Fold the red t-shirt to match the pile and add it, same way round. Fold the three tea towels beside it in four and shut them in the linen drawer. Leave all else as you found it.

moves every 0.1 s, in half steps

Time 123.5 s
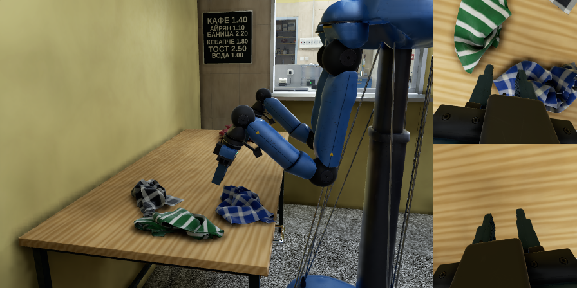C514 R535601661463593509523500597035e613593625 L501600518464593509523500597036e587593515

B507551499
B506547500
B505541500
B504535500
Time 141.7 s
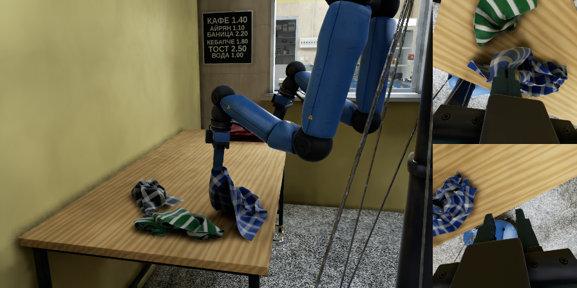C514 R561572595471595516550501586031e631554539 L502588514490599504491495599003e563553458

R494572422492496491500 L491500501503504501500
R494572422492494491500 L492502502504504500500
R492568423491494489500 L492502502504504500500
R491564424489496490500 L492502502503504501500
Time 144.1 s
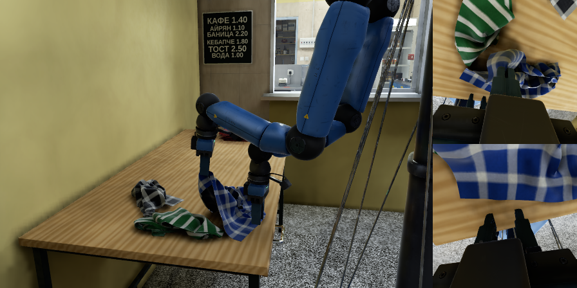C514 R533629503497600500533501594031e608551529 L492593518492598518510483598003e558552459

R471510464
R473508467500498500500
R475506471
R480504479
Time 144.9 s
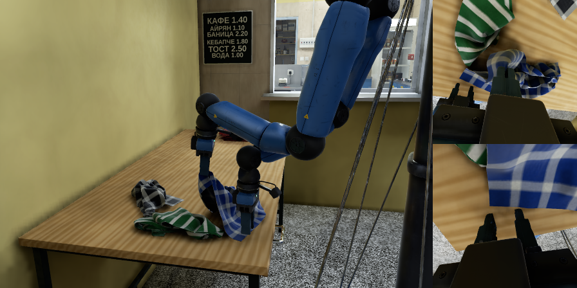C514 R525632494498600499532502595031e596546523 L492593518492598518510483598003e558552459

hold
R491504501501504502500
R482508502501510502500
R478512502501516502500
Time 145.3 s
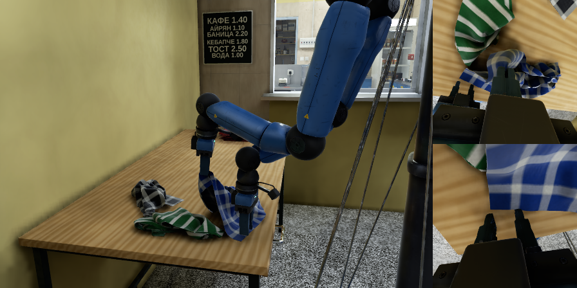C514 R523633494498600499535501594031e593545523 L492592518491598518510483598003e558552459

R473516502501520502500
R479520501501516502500
R487520501500510500500
R494516501500506500500
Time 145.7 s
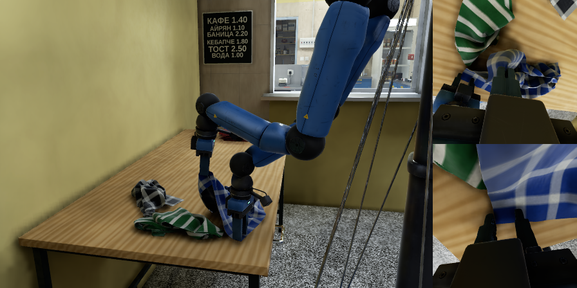C514 R519637494497600500546501589031e586540520 L491593518492598518510483598003e558552459

R497510499 L500498500
R502504499498502501500
hold
R500504500500500500500
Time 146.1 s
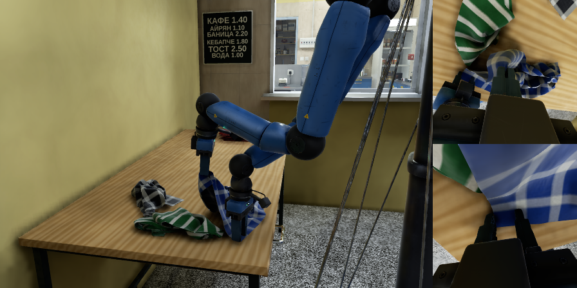C514 R518638494497600500548502588031e585539520 L492592518492598518510483598003e558552459

hold
hold
R501504502498500501497
hold
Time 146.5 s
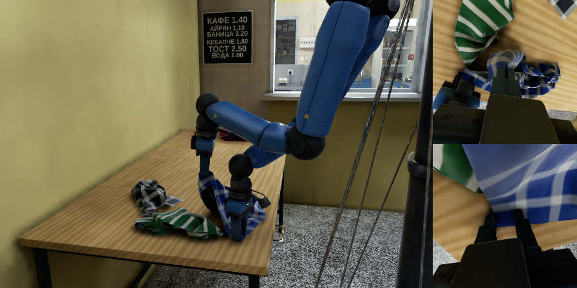C514 R518638494497600500548501588031e584539520 L492592518492598518510483598003e558552459

hold
R502504499501500502497
hold
R502504499500500500497
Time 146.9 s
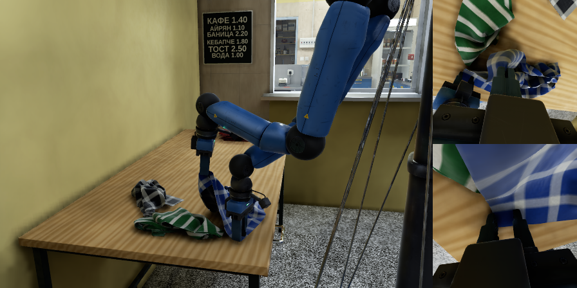C514 R518638494496600501548501588026e585539520 L492592518492598518510483598003e558552459

hold
R500504500498500501497
hold
R502504499500498500497
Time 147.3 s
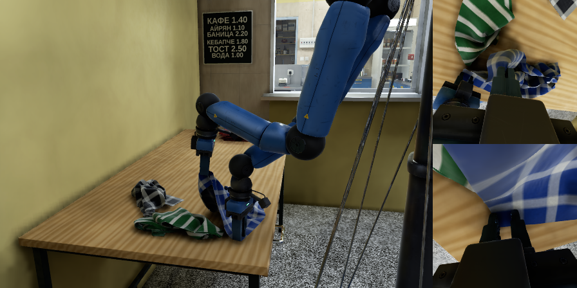C514 R518638494497600500548501588021e585539520 L492592518491598518510483598003e558552459

hold
R500504500498500501497
hold
R502504499500500500497
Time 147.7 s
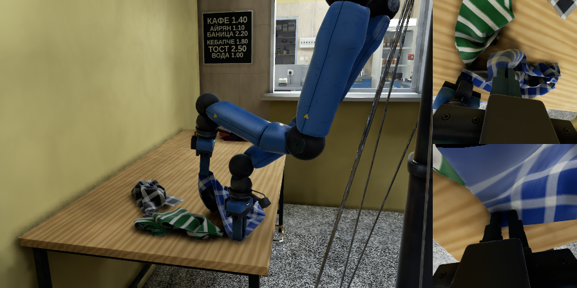C514 R518638494497600500548502588015e585539520 L492592518492598518510483598003e558552459

hold
R500504500500500500497
hold
R500504500498500501497
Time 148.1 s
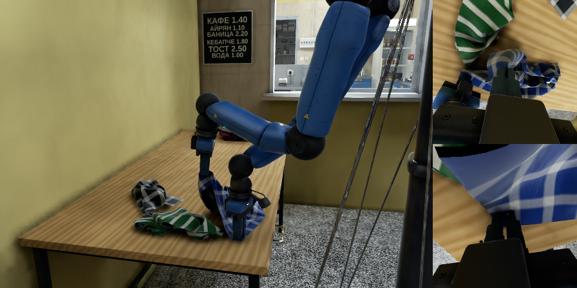C514 R518638494497600500548501588010e584539519 L492592518491598518510483598003e558552459

hold
R502504499501500502497
hold
hold
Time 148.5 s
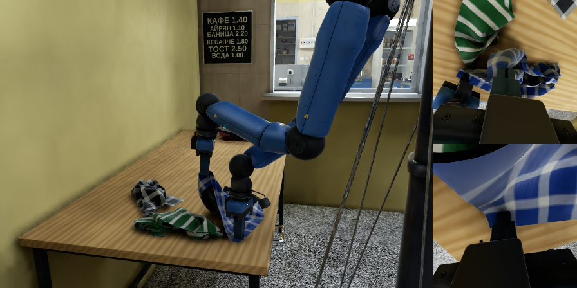C514 R518638494496600501548501588000e585539519 L492592518491598518510483598003e558552459

hold
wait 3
R501500502500498500532
R500496500
R500492500500502500500
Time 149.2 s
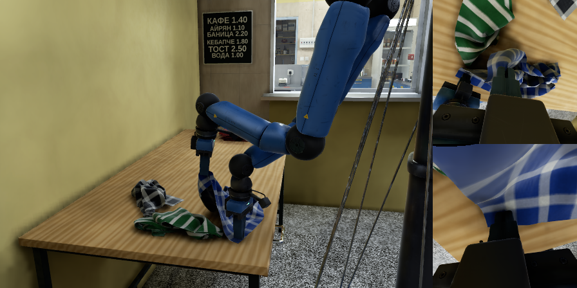C514 R518637494497600501548501588010e585540520 L491592518492598518510483598003e558552459

R499490498
R496494493503504498500
R491498489505508497500
R489498490505508497500
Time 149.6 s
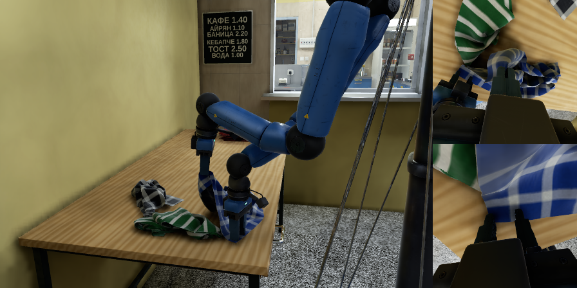C514 R517636493498600503552498585032e582537518 L492592518491598518510483598003e558552459

R493500493505506497500
R495504496
R499508498
R503508501
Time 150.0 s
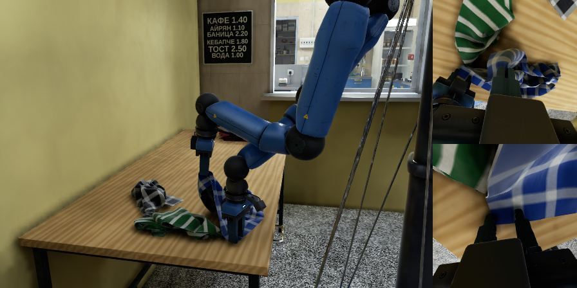C514 R516638492499600505553496585032e576532514 L491592518492598518510483598003e558552459

R501506502
hold
hold
hold
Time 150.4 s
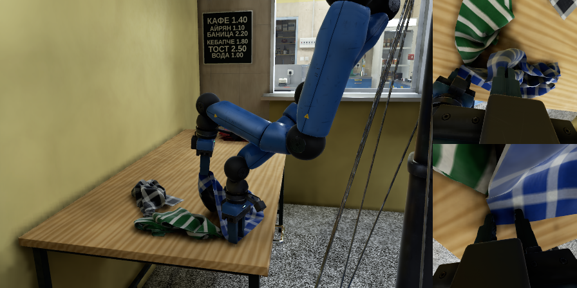C514 R516638492499600505553497585032e574530514 L492592518491598518510483598003e558552459

R501504502502502499497
hold
hold
R504504502500500500497
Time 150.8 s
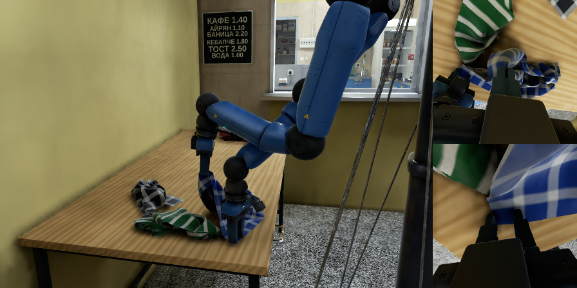C514 R516638492499600505554496584026e573528513 L492592518492598518510483598003e558552459

hold
R505504504502500499497
hold
R504504502502500499497
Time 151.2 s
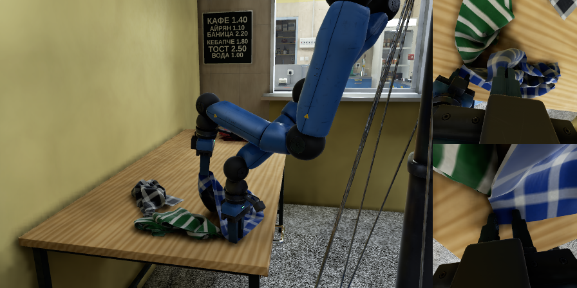C514 R516638492499600505554496584021e573528513 L492592518491598518510483598003e558552459

hold
R505504504500500500497
hold
R507504503502500499497
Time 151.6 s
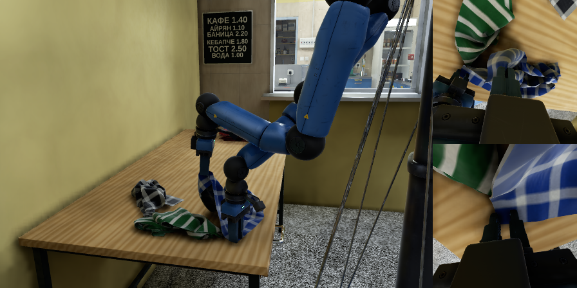C514 R516638492499600504554497584015e574530514 L492592518492598518510483598003e558552459

hold
R504504502502498499497
hold
R505504504500500500497
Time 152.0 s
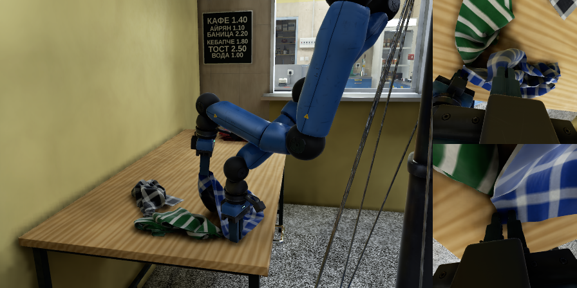C514 R516638492499600505553496584009e572528513 L492592518492598518510483598003e558552459

hold
R505504504500500500497
hold
R504504502502500499497
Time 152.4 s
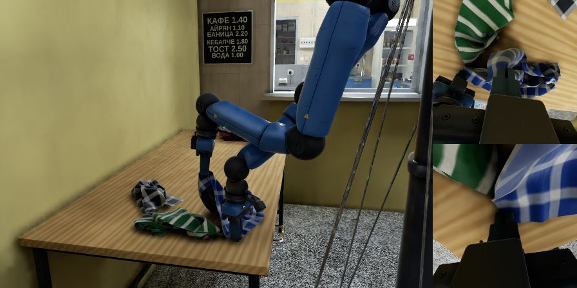C514 R516638492499600505554497584000e574530514 L492592518491598518510483598003e558552459

hold
hold
hold
hold
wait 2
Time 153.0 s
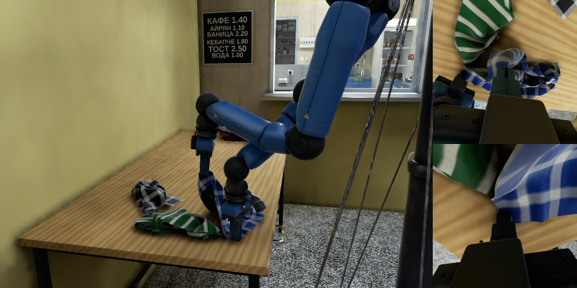C514 R516638492499600505554496584000e573529513 L492592518491598518510483598003e558552459

R504498502500500500538
R504494502
R502488503
R502484503498500501500
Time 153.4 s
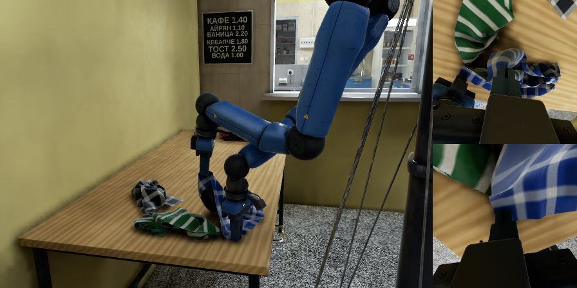C514 R516636492499600505554496584009e578533515 L491592518492598518510483598003e558552459

R505486509496498500500
R506488513
R505492511498498501500
R505496509
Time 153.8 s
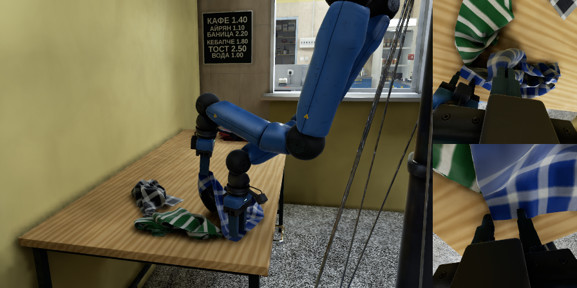C514 R517634495498600503552499585038e584539519 L491592518492598518510483598003e558552459

hold
hold
hold
R497502499498502501500
R493506500498504501500
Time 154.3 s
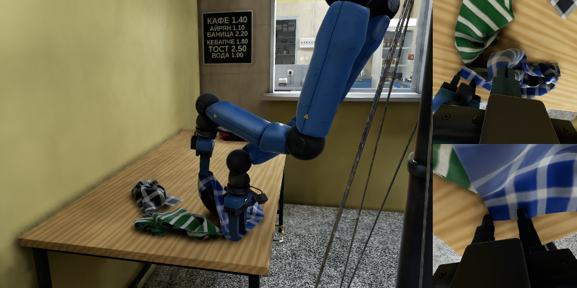C514 R517634495498600502553499585038e585540520 L491592518492598518510483598003e558552459

R488510500500506500500
R486512499500506500500
R491514501500506500500
R497514499
